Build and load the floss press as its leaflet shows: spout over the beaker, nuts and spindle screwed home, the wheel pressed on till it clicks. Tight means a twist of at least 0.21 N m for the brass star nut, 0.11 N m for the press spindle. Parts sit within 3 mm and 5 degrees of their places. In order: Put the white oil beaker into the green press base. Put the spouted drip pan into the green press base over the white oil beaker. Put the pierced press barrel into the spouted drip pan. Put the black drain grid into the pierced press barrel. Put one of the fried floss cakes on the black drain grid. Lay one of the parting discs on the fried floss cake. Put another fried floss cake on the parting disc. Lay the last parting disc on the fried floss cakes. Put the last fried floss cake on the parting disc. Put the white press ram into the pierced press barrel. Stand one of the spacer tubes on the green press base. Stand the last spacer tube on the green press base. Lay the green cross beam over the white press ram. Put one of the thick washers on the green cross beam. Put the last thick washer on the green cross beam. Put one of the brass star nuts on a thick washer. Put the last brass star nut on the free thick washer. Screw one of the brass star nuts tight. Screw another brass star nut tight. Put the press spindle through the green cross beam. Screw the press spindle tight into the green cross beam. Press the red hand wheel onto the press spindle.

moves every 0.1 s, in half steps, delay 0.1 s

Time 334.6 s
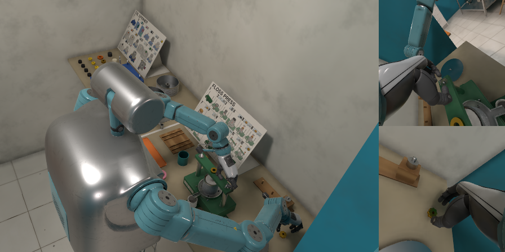C542 R633800431500600500599500510044t515517624i524576625m507577625e567723375 L565763457500600500439500579018t517476607i517430607m506457574e492716516

L497500503
L498500505
L498500505
L497500503
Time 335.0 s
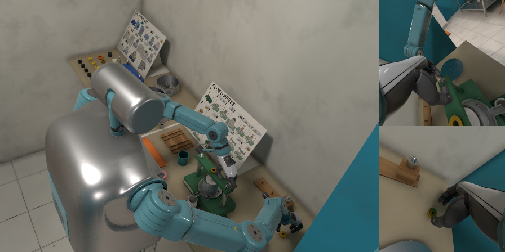C542 R633800431500600500599500510044t515517624i524576625m507577625e567723375 L564763458500600500439500579018t517476607i517430607m506457574e491716517

L497500503
L497500503
L497500503
L497500503
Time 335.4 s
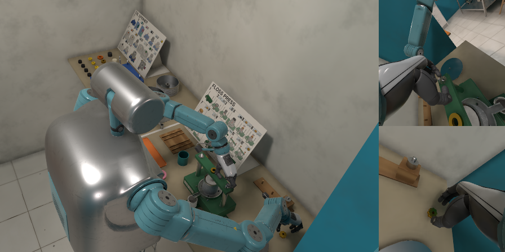C542 R633800431500600500599500510044t515517624i524576625m507577625e567723375 L564763459500600500439500579018t517476607i517430607m506457574e491716518

L497500503
L497500503
L498500505
L498500505
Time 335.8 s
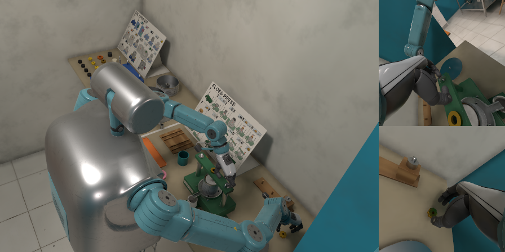C542 R633800431500600500599500510044t515517624i524576625m507577625e567723375 L563763459500600500439500579018t517476607i517430607m506457574e490716518

hold
L497500503
L498500505
L498500505
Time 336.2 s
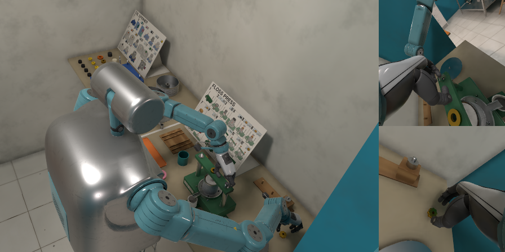C542 R633800431500600500599500510044t515517624i524576625m507577625e567723375 L563763460500600500439500579018t517476607i517430607m506457574e490716519

L500496500
L501492497
L502486495
L502486495
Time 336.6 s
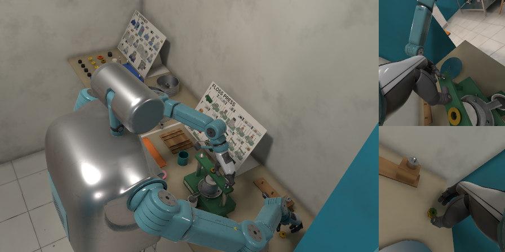C542 R633800431500600500599500510044t515517624i524576625m507577625e567723375 L563762461500600500439500579018t517476607i517430607m506457574e490716519

L503486497
L503488497
hold
hold
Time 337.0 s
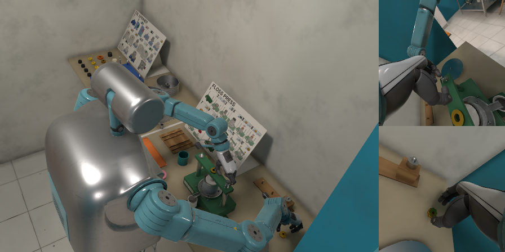C542 R633800431500600500599500510044t515517624i524576625m507577625e567723375 L563760460500600500439500579018t517476607i517430607m506457574e491715519

L500500500
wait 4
L502502495
L504502489
L505504487
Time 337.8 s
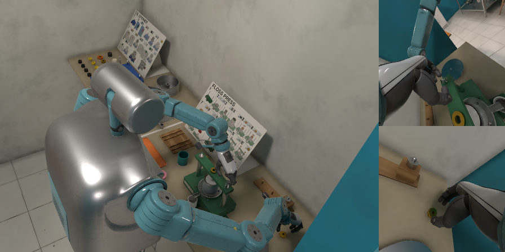C542 R633800431500600500599500510044t515517624i524576625m507577625e567723375 L564759459500600500439500579018t517476607i517430607m506457574e491715519

L505506487
L502508490
L501510497
L500514500
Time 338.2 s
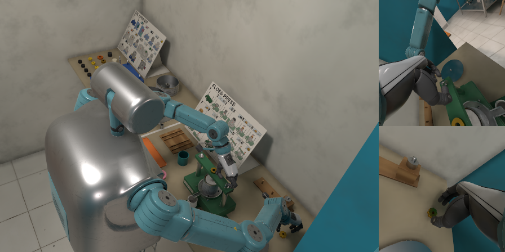C542 R633800431500600500599500510044t515517624i524576625m507577625e567723375 L564761457500600500439500579018t517476607i517430607m506457574e492715517

L500514500
L500512500
L500510500
hold
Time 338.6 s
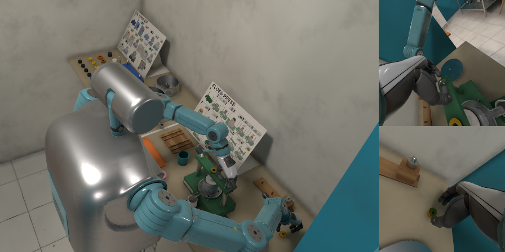C542 R633800431500600500599500510044t515517624i524576625m507577625e567723375 L564763457500600500439500579018t517476607i517430607m506457574e492716516

hold
L498500501
L499500503
L498500505
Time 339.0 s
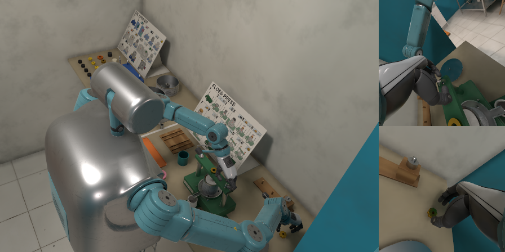C542 R633800431500600500599500510044t515517624i524576625m507577625e567723375 L564764457500600500439500579018t517476607i517430607m506457574e492717516

hold
L497500503
L497500503
L498500505
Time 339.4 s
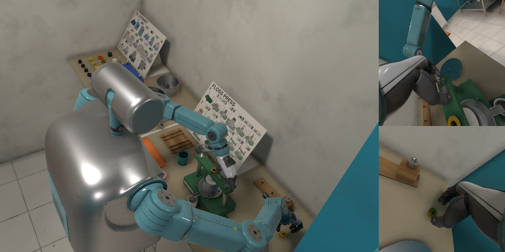C542 R633800431500600500599500510044t515517624i524576625m507577625e567723375 L564764458500600500439500579018t517476607i517430607m506457574e491717517

L497500503e499494507
L497500503
L497498503
L498498505
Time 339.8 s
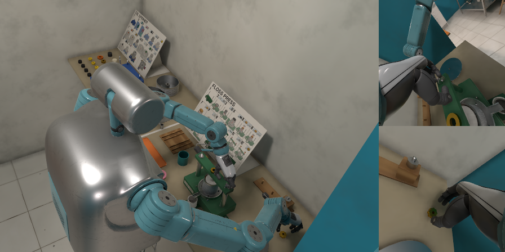C542 R633800431500600500599500510044t515517624i524576625m507577625e567723375 L563764458500600500439500579018t517476607i517430607m506457574e491716518

L498500505
L498500505
L498500505
hold
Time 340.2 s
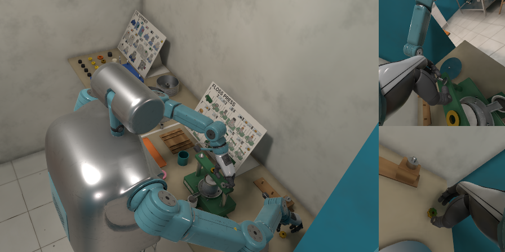C542 R633800431500600500599500510044t515517624i524576625m507577625e567723375 L563764460500600500439500579018t517476607i517430607m506457574e490716519

L499500503
L498500505
L498500505
L497500503
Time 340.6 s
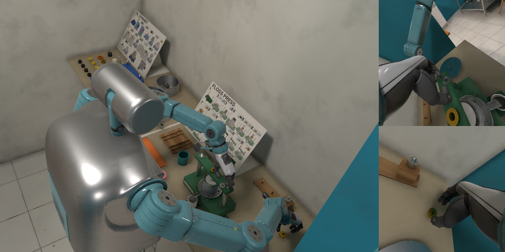C542 R633800431500600500599500510044t515517624i524576625m507577625e567723375 L563764460500600500439500579018t517476607i517430607m506457574e489716519

L499500503
L501496502
L502492499
L502488495
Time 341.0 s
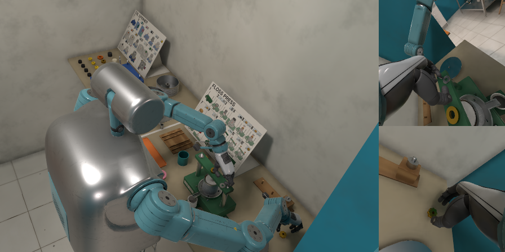C542 R633800431500600500599500510044t515517624i524576625m507577625e567723375 L562763461500600500439500579018t517476607i517430607m506457574e489716520

L503488492
L504488494
L505488496
L505488496
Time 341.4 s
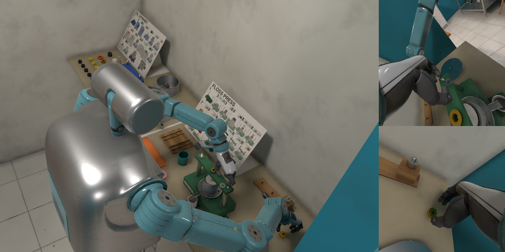C542 R633800431500600500599500510044t515517624i524576625m507577625e567723375 L563761460500600500439500579018t517476607i517430607m506457574e490715519

L502490495
hold
hold
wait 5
L500510496500508500500
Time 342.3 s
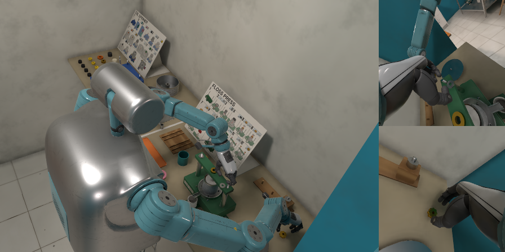C542 R633800431500600500599500510044t515517624i524576625m507577625e567723375 L563759459500600500439500579018t517476607i517430607m506457574e491714519

L500520491500516500500
L500534491500520500500
L500542496500518500500
L500536500500512500500
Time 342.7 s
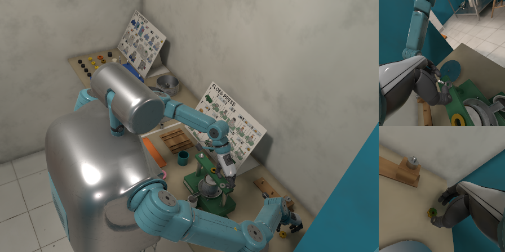C542 R633800431500600500599500510044t515517624i524576625m507577625e567723375 L563763458500600500447500584018t517476607i517430607m506457574e492716517

L500522500
L500510500500500500500
hold
hold
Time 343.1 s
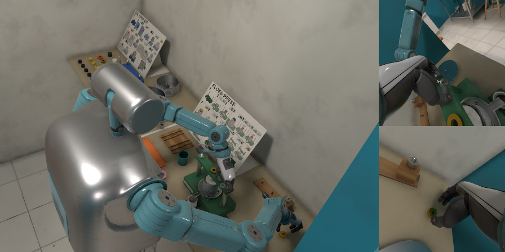C542 R633799431500600500599500510044t515517624i524576625m507577625e567723375 L564768457501600500451501587018t517476607i517430607m506457573e492718515

L498506501t500495500i500505501
L498504501
Li501505500
Li501506500
Li501506500
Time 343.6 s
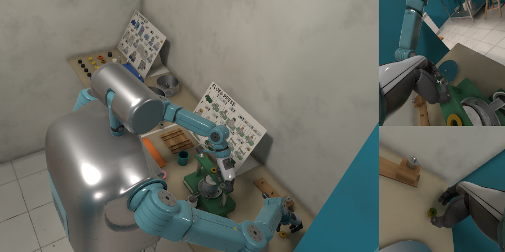C542 R633800431500600500599500510044t515517624i524576625m507577625e567723375 L564768457501600500451501587011t517472607i517434608m506457573e492718515

Lt500498500i500505500
Lt501497500i501506500
Lt501496500i501506500
Lt501496500i501506500
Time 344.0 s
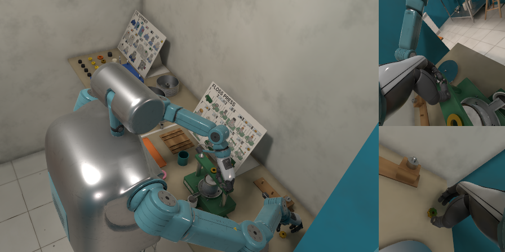C542 R633800431500600500599500510044t515517624i524576625m507577625e567723375 L564768457501600500451501587006t517470607i518440608m506457573e492718515

L498502501t500496499i500505499
Lt500497499i500504499
Lt500497500
L500504500t500497500
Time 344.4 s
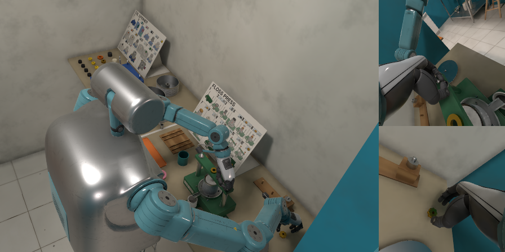C542 R633800431500600500599500510044t515517624i524576625m507577625e567723375 L563768457500600500451501587000t518464606i519448608m506457573e492718515

Lt500496500
Lt500495500
Lt500495500
Lt500499499i500502499
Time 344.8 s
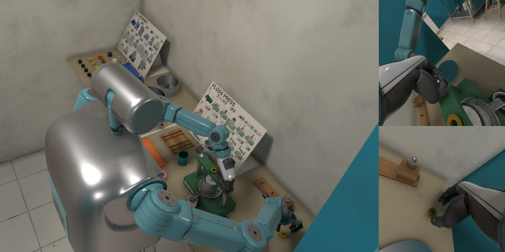C542 R633799431500600500599500510044t515517624i524576625m507577625e567723375 L564768457501600500451501587000t518461607i519448608m506457573e492718515

Lt500499498i501503498m500500499
Lm500500497
Lt500498499
Li500502499m500500497
L499502503
